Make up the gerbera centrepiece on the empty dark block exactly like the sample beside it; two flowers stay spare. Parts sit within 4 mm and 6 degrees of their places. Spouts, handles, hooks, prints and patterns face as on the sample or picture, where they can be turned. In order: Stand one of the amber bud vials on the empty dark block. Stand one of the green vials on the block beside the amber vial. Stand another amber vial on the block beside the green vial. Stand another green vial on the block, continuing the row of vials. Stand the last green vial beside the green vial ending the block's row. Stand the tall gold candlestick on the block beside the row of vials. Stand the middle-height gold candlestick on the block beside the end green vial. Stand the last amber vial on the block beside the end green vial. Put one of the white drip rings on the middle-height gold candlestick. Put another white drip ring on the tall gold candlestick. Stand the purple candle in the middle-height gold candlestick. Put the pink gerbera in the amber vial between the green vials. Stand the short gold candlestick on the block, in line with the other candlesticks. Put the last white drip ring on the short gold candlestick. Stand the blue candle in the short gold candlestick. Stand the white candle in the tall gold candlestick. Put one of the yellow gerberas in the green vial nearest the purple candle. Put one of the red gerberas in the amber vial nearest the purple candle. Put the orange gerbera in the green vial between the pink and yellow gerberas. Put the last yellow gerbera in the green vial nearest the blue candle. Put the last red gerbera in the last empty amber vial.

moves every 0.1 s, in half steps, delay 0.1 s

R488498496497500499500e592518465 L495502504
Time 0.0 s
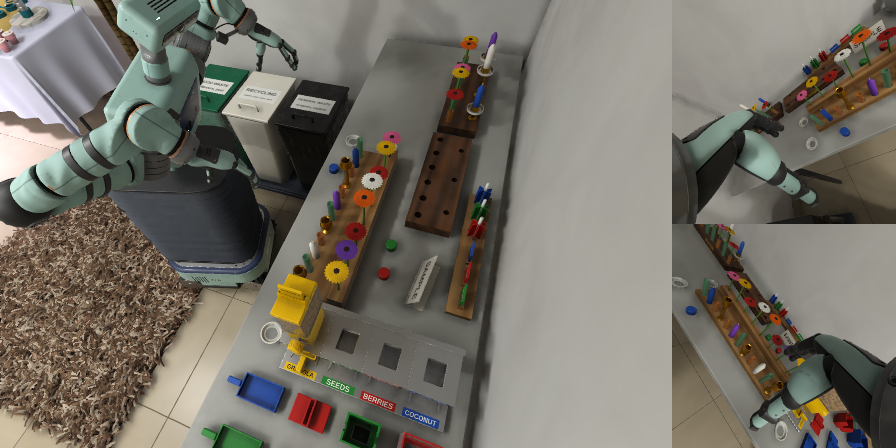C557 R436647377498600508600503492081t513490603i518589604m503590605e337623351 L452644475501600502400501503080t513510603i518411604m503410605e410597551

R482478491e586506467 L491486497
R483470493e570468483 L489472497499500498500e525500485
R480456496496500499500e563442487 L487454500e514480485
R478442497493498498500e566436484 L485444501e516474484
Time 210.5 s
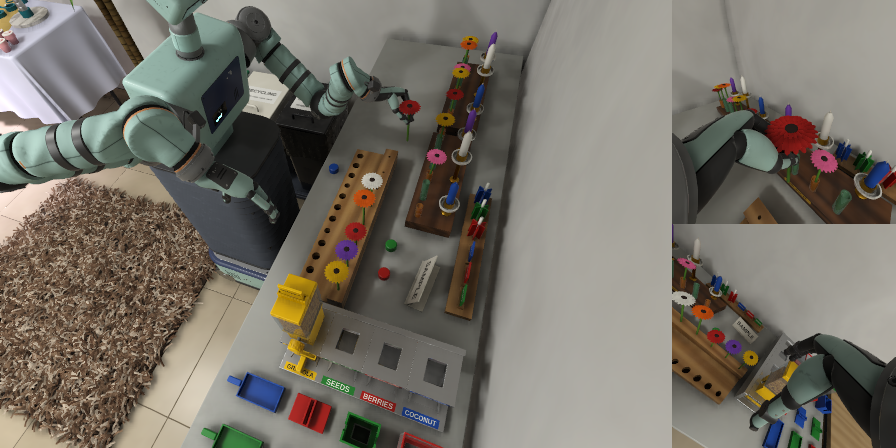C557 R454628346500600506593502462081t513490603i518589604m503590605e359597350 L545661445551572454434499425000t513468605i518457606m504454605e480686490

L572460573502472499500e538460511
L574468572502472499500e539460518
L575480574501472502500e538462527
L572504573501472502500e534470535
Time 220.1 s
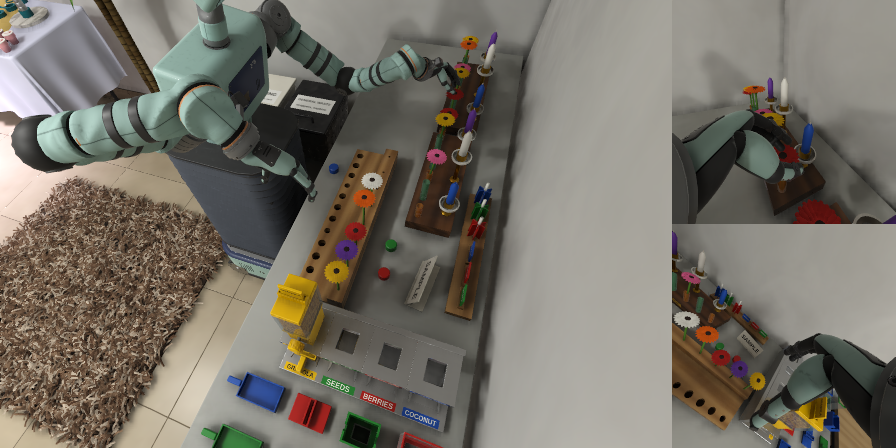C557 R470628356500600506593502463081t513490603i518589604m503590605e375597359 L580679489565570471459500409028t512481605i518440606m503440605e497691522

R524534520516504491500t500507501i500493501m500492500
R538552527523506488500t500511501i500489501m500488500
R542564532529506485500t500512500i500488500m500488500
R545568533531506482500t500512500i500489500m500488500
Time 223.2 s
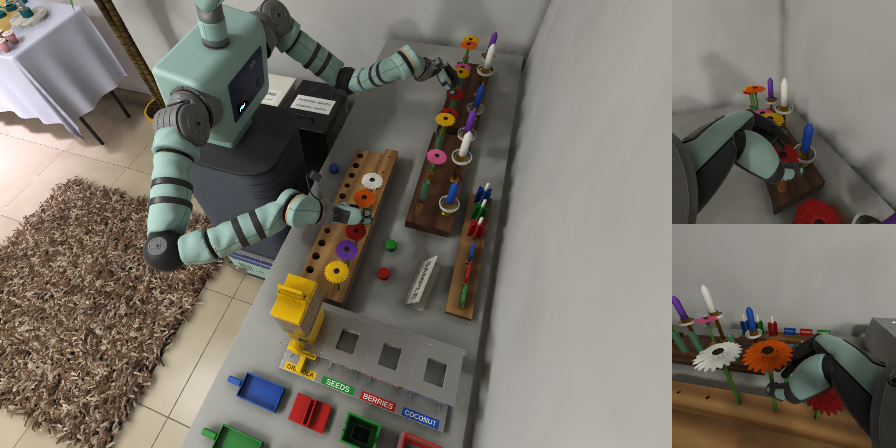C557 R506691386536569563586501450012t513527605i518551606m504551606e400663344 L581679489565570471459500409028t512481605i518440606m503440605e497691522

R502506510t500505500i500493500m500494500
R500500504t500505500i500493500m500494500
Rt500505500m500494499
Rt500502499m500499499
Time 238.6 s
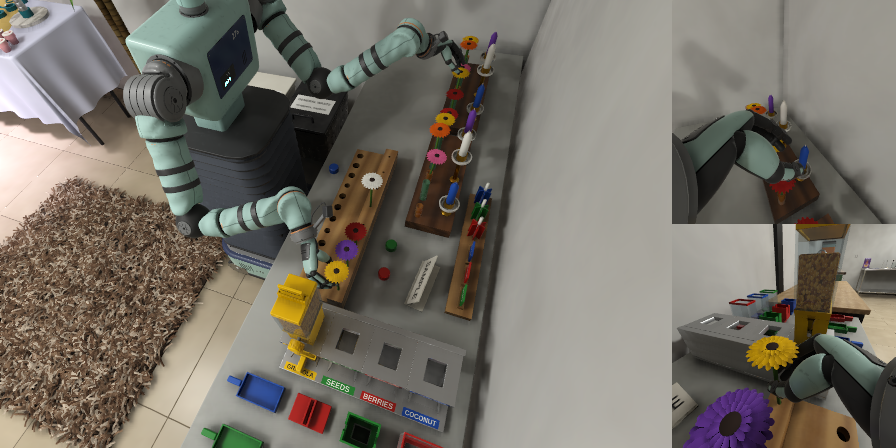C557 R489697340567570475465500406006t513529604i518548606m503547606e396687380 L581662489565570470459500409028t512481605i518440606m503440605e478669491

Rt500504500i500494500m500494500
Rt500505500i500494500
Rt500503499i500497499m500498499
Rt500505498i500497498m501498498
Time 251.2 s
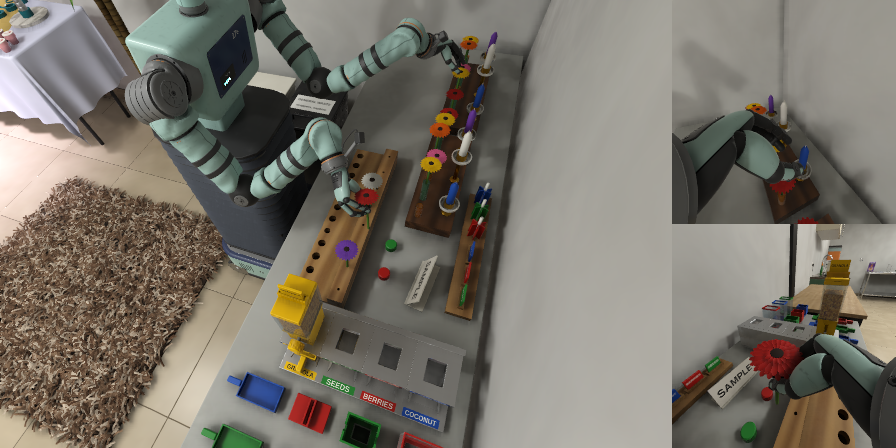C557 R515673380566572479470499405000t513531604i518543606m504544605e430686406 L581662489565570470459500409028t512481605i518440606m503440605e478669491

R586460552501490502500
R589470553501490502500i499497499e572448515
R589480553501490502500e568444510
R585500550501490502500
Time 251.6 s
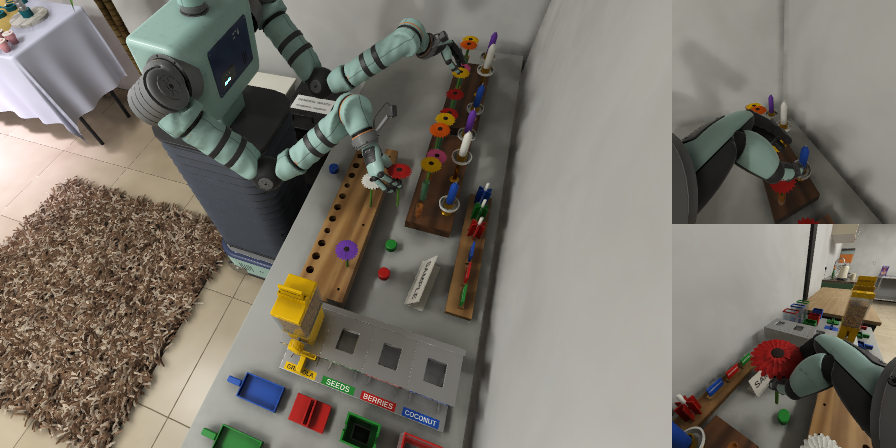C557 R535668392566574484477499403000t513531604i517543606m504544605e446675411 L581662489565570470459499409028t512481605i518440606m503440605e478669491

R578522544501490502500
R557546532503492501500
R533560521502494499500
R513554510
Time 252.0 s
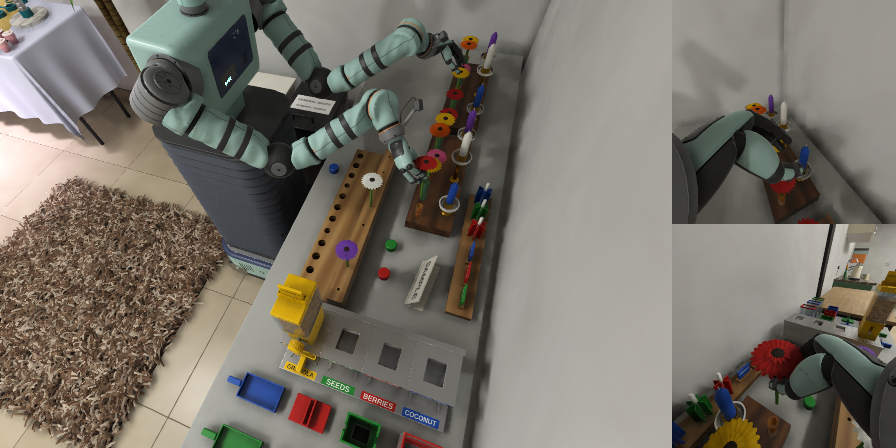C557 R546679398565575487482499402000t513531604i517543606m504544605e452669413 L581662489565570470459499409028t512481605i518440606m503440605e478669491

R503540501
R497520499
hold
hold
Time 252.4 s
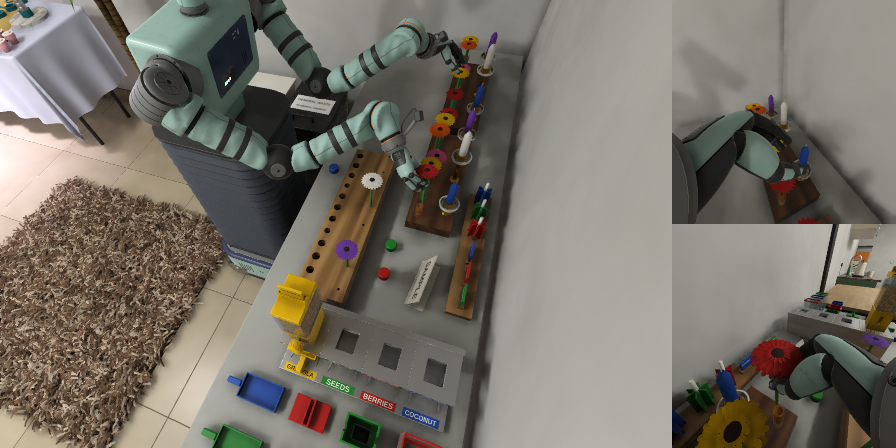C557 R546683398566574488482500402000t513531604i517543606m504544605e451670412 L581662489565570470459499409028t512481605i518440606m503440605e478669491

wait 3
R496498500
Re502496490
hold
hold
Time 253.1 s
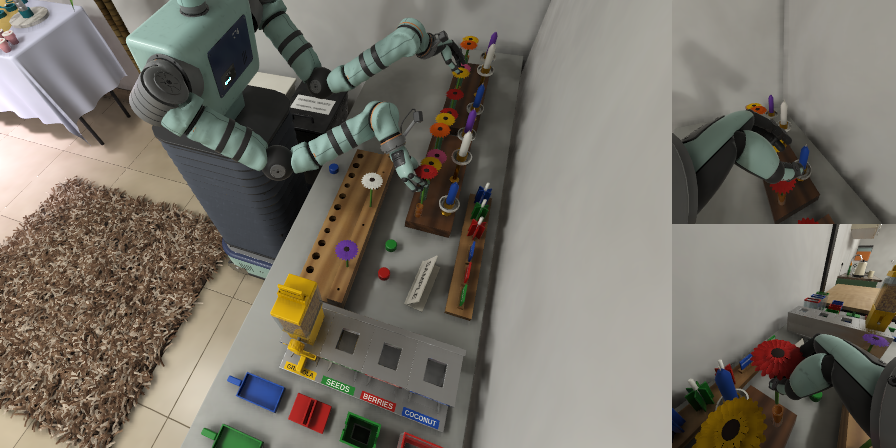C557 R546683398566574488482500402000t513531604i517543606m504544605e451670411 L581662489565570470459499409028t512481605i518440606m503440605e478669491

hold
R499498498506500504500
R498500496511500506500
R498500494511500506500
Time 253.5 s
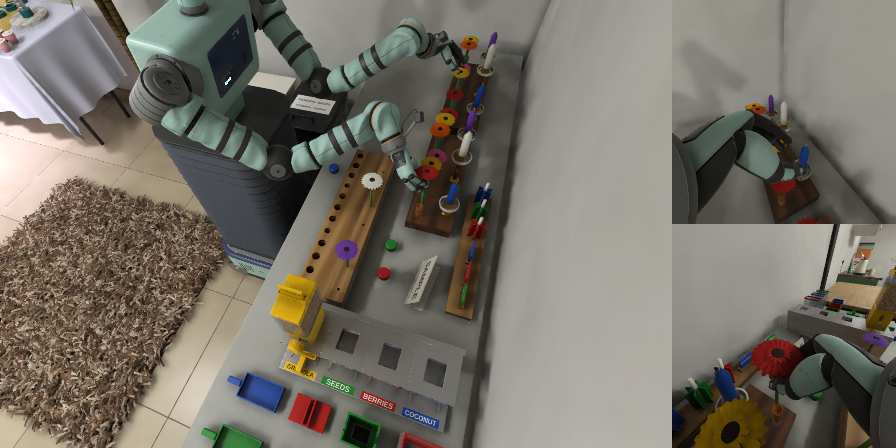C557 R546683398564576491482503402000t513531604i517543606m504544605e452669411 L581662489565570470459499409028t512481605i518440606m503440605e478669491

R498502496511500506500
R498512496
R497526499
R497538499
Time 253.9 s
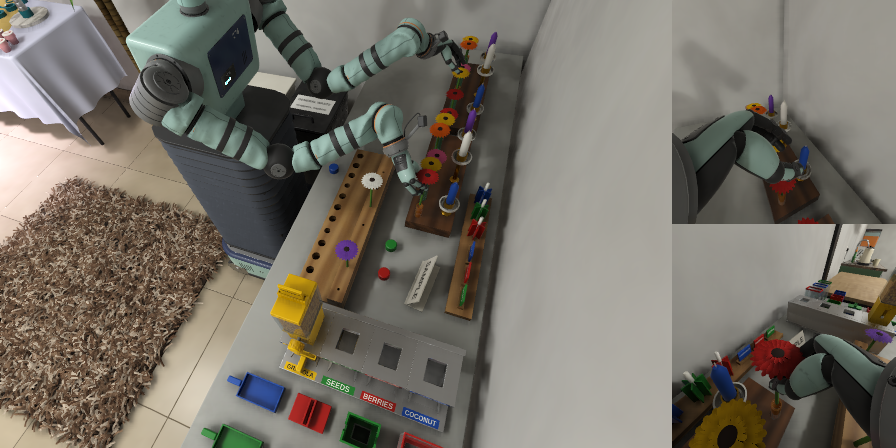C557 R546687397562579495482508402000t513531604i517543606m504544605e452669411 L581662489565570470459499409028t512481605i518440606m503440605e478669491

R497544499
R498546501
R496546502
R496536500
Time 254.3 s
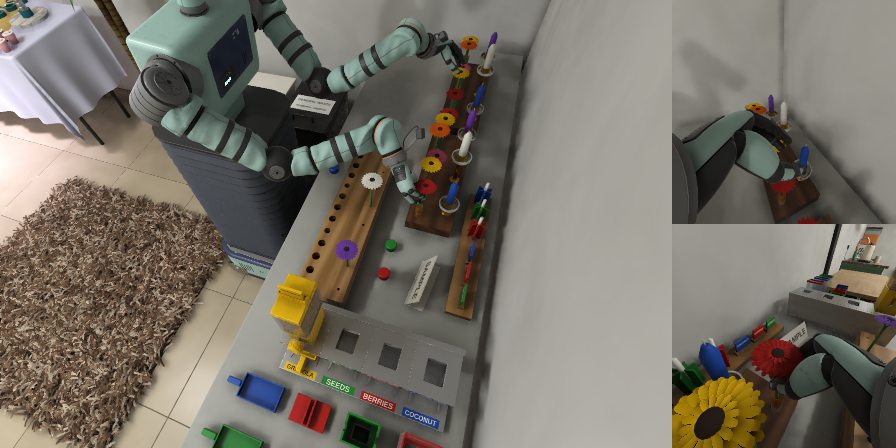C557 R546699397562579495482508402000t513531604i517543606m504544605e450671411 L581662489565570470459499409028t512481605i518440606m503440605e478669491

R497522499
R498510501
hold
hold
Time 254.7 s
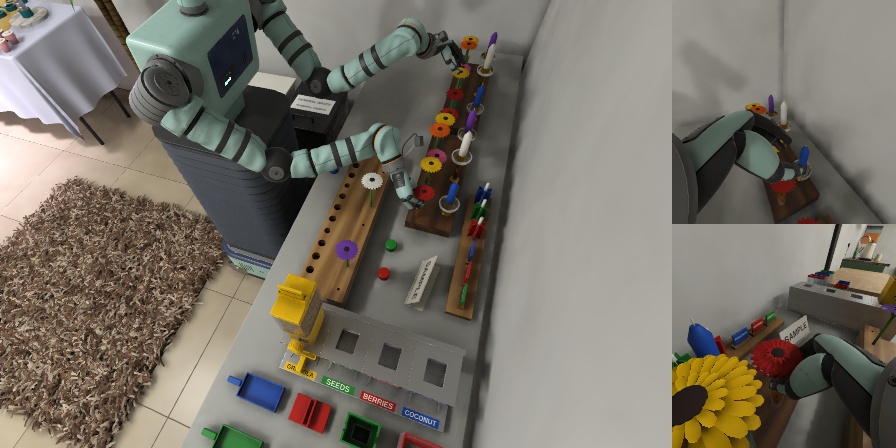C557 R546701397562578495482508402000t513531604i517543606m504544605e450671411 L581662489565570470459499409028t512481605i518440606m503440605e478669491

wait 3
Rt500498500i500501500m500502500
Rt501498500
Rt501498500
Rt501497500m500502500
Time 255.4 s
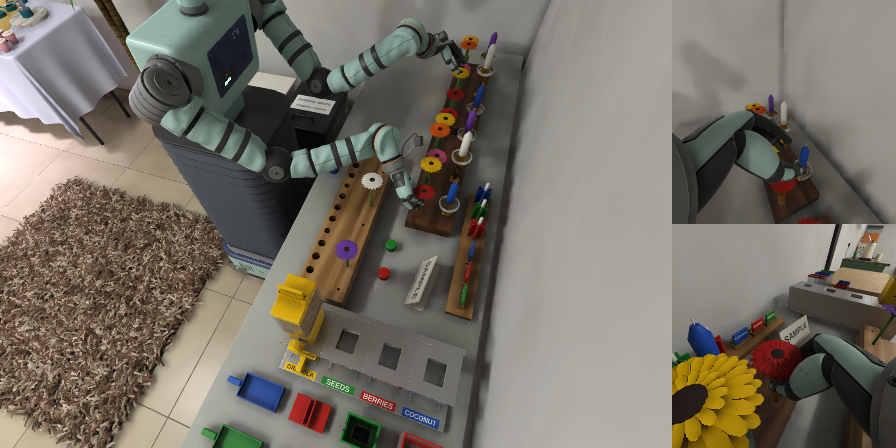C557 R546701397562579495482508402003t513528604i517542605m504546605e450671411 L581662489565570470459499409028t512481605i518440606m503440605e478669491

Rt500497500i500502500
Rt500496500i500502500
Rt500495501i500502501m500502500
Rt499496501i500502501
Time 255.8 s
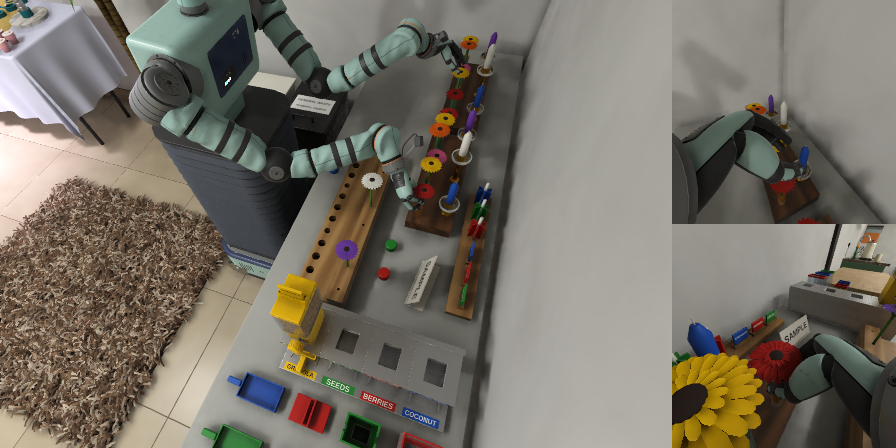C557 R546701397562579495482508402007t513524605i517540605m504547605e450671411 L581662489565570470459499409028t512481605i518440606m503440605e478669491

Rt498496500
Ri500501501m500502500
Rt499498500
Rt499497500
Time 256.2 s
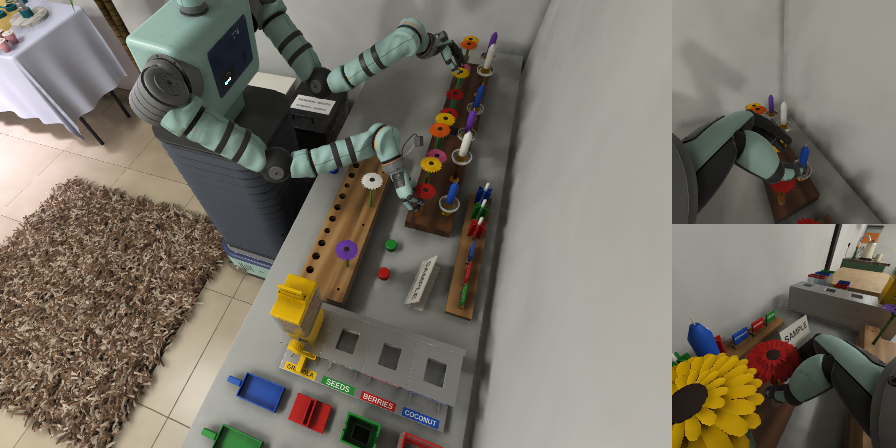C557 R546701397562579495482508402014t511520605i517542605m504549605e450671411 L581662489565570470459499409028t512481605i518440606m503440605e478669491

Rt501506499i500507500m500503500
R496496502499498498500t501501499i501518501m500509500
R496496502498496494500t501499500i501516500m500510500
R496498500495496493500t501496500
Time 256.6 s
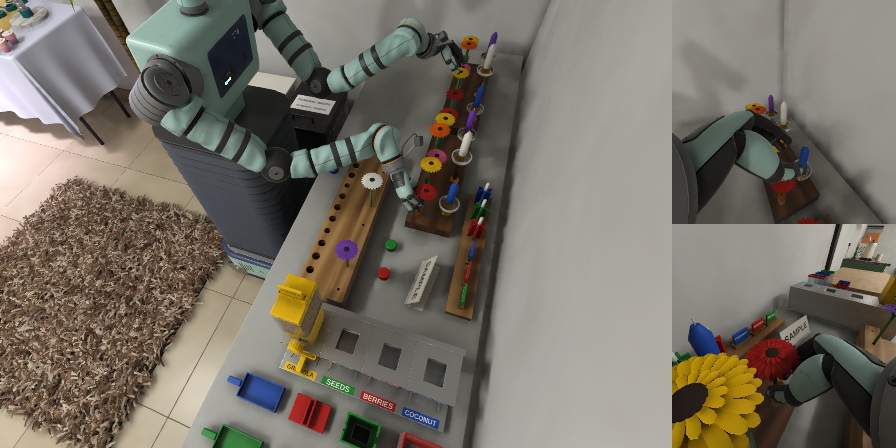C557 R546701397563577495483507402023t512521604i518556606m504557605e449672411 L581662489565570470459499409028t512481605i518440606m503440605e478669491

R497498499495496493500i500504499
R498496501496496495500
R496496502496496495500
R497498499496496495500e496502486
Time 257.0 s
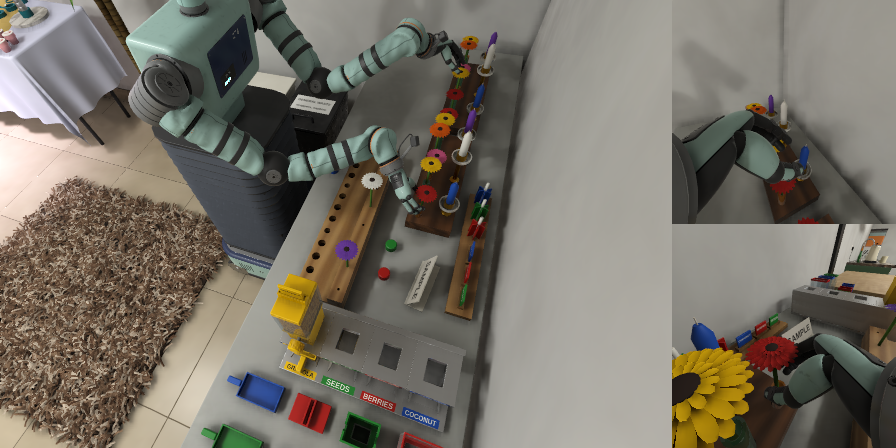C557 R546701397566575494486505401029t513519604i518560605m504560605e447674409 L581662489565570470459499409028t512481605i518440606m503440605e478669491

R497498499497496493500
R498496501497496493500
R496496500496496495500
R494496501496496495500
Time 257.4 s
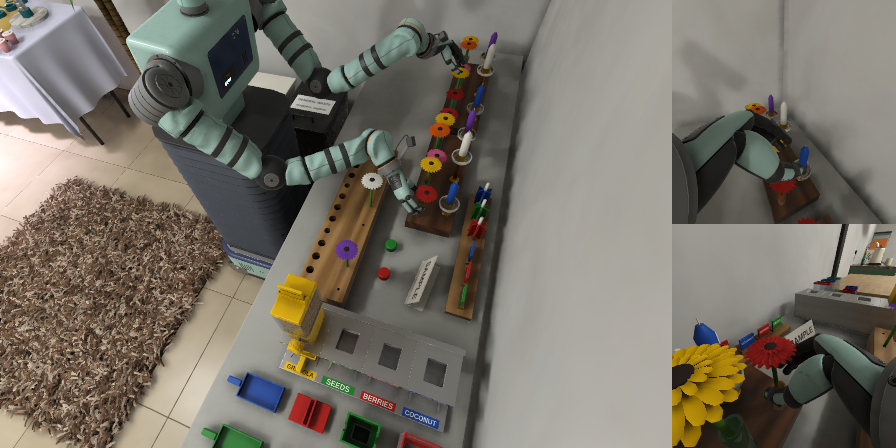C557 R546701397569572494489502401029t513519604i518560605m504560605e446675407 L581662489565570470459499409028t512481605i518440606m503440605e478669491

R494494502498498494500
R490488502498498496500
R484482503
R482480504
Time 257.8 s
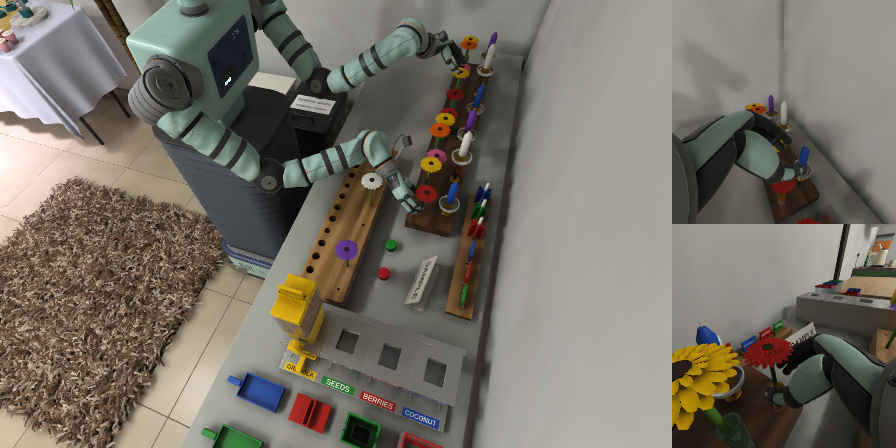C557 R545700398571570494491501400029t513519604i518560605m504560605e443677406 L581662489565570470459499409028t512481605i518440606m503440605e478669491

R482482504
R484482503499500498500
R484482503
R487488501
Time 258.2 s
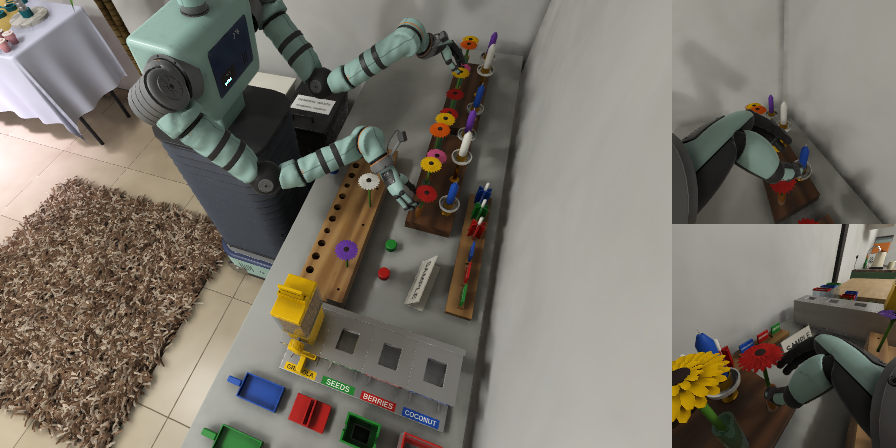C557 R542697398572569494491500400029t513519604i518560605m504560605e441679407 L581662489565570470459499409028t512481605i518440606m503440605e478669491

hold
hold
hold
hold
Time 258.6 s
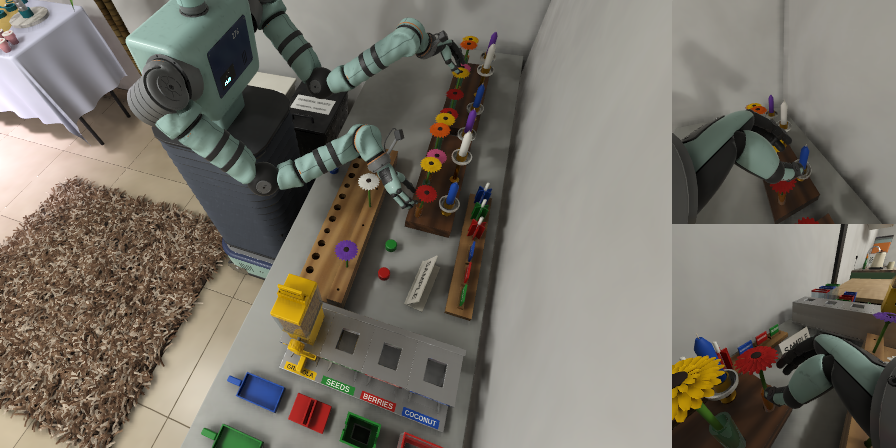C557 R541696398572569494491500400029t513519604i518560605m504560605e440680406 L581662489565570470459499409028t512481605i518440606m503440605e478669491

hold
hold
hold
R490488502
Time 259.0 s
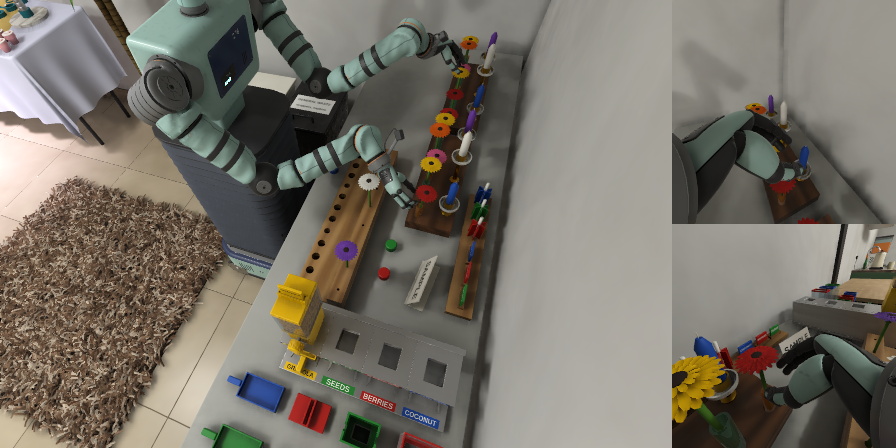C557 R541696398572569494491501400029t513519604i518560605m504560605e440680406 L581662489565570470459499409028t512481605i518440606m503440605e478669491

R479478502
R467466504e486510497
R461456506e485510500
R468446507e493506509
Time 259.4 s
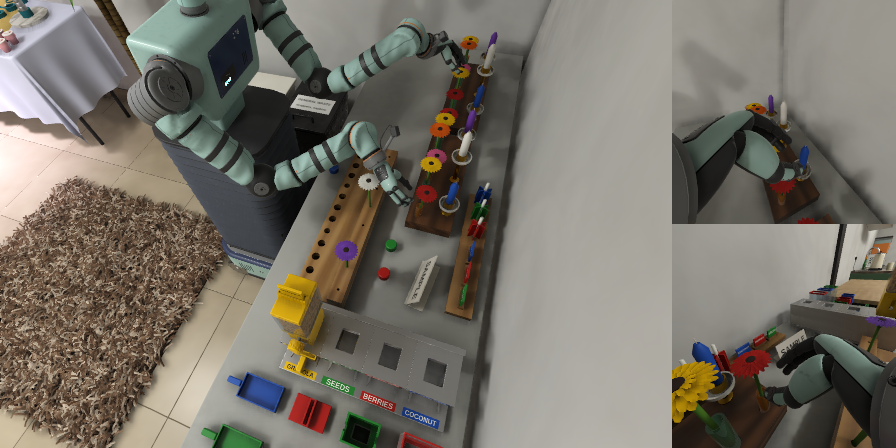C557 R535689399572569494492501400029t513519604i518560605m504560605e437682406 L581662489565570470459499409028t512481605i518440606m503440605e478669491

R480440513e507500517
R491454530e516494526
R503474547e519492533
R508500564e518490527
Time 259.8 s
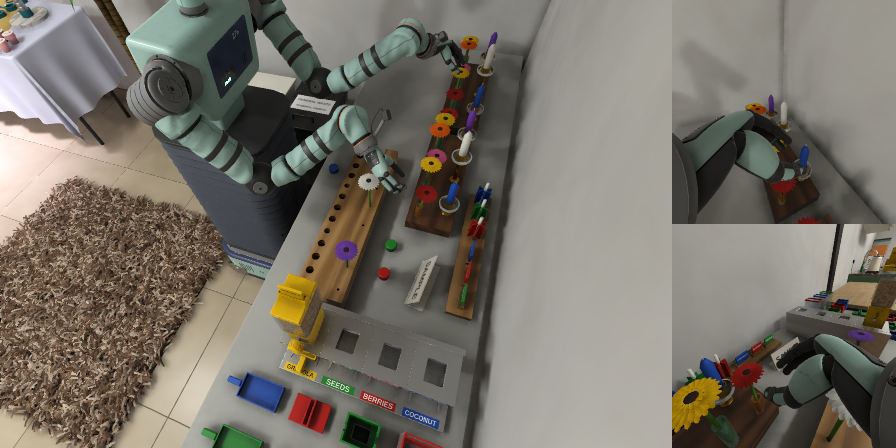C557 R532681404572569494492501400029t513519604i518560605m504560605e438682412 L581662489565570470459500409028t512481605i518440606m503440605e478669491

R508526573e517488514
R508536568e518486505
R507536560e519484503
R504530549e519486503
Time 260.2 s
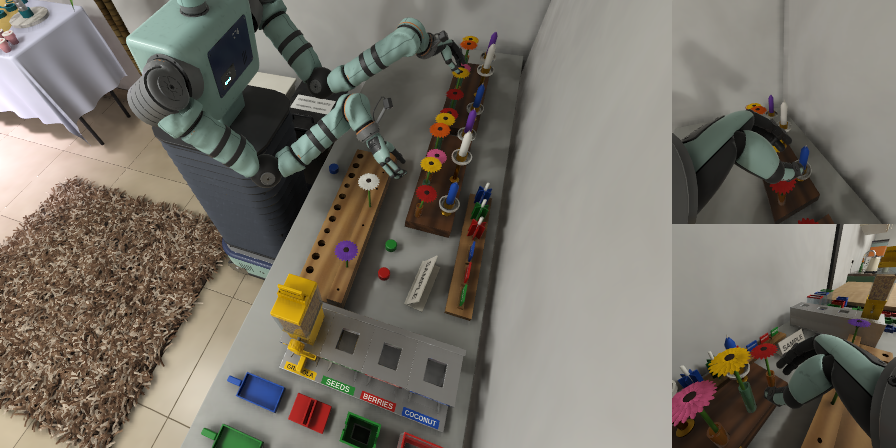C557 R535688420572569493491500400029t513519604i518560605m504560605e442679414 L581662489565570470459499409028t512481605i518440606m503440605e478669491

R503522536e513488505
R500510520e508494503
R498500505
hold
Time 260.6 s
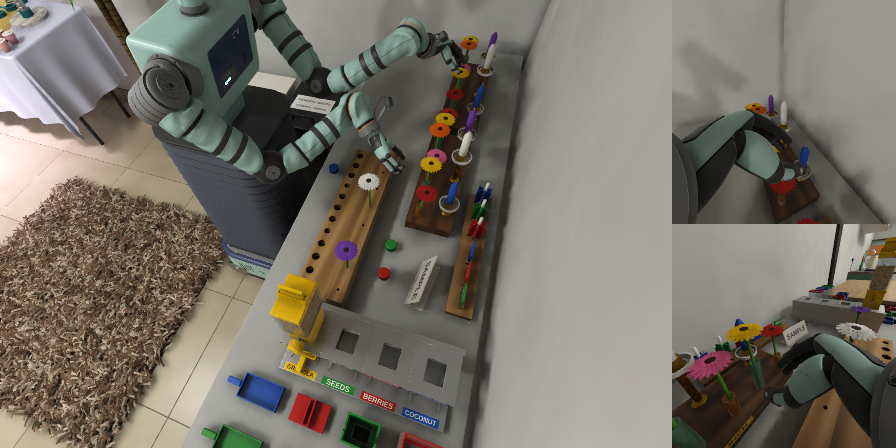C557 R535691425572569494491500400029t513519604i518560605m504560605e444678415 L581662489565570470459499409028t512481605i518440606m503440605e478669491

hold
R497498499 L497498499
R498510501e503510501 L498510501e511520521
R498528501501500502500e504530500 L500528500e524546540
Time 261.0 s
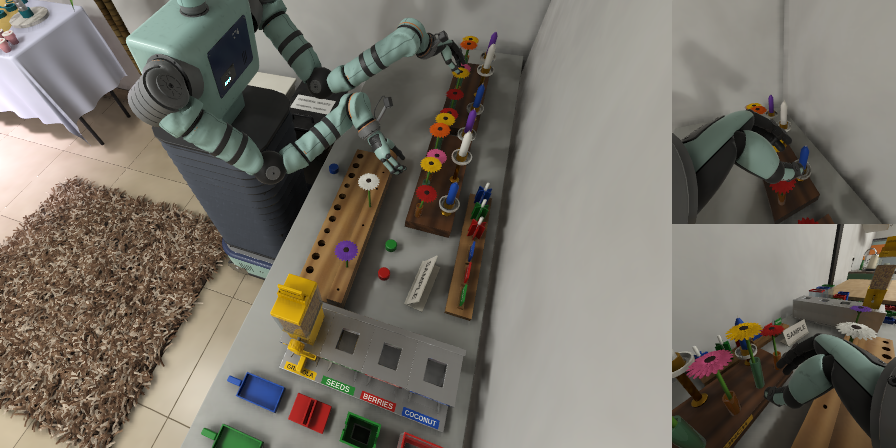C557 R535691425572569494491501400029t513519604i518560605m504560605e443679415 L581662489565570470459499409028t512481605i518440606m503440605e479671493

R498544501e506548499 L501544502e528562544
R500550500e506554498 L500552500e526566545
R500546500e506552498 L499546498500500500500e527560541
R497536499e506550498 L497536499e527554536
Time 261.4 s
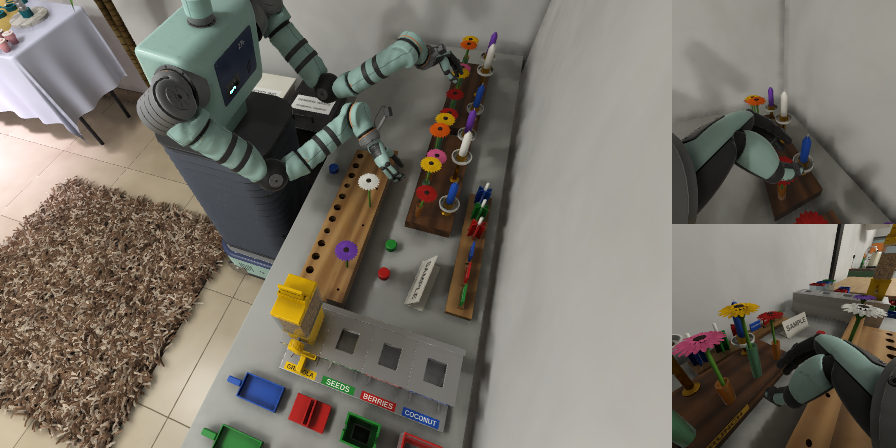C557 R536704425571570494491501400029t513519604i518560605m504560605e444690415 L581675489565570471459500409028t512481605i518440606m503440605e484685502

R496530500e508550499 L496528500e529550537
R496522500e511550500 L494520502e536546539
R498506501499500498500e513536499 L496504502e537528540
R500494500 Le526506530
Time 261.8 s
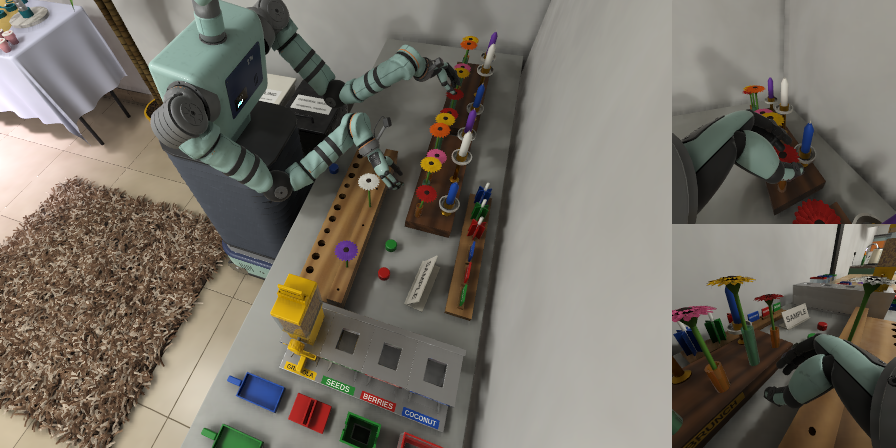C557 R535709425571570494491501400029t513519604i518560605m504560605e445701415 L581680489565570471459500409028t512481605i518440606m503440605e491695510

hold
L494494501
hold
hold
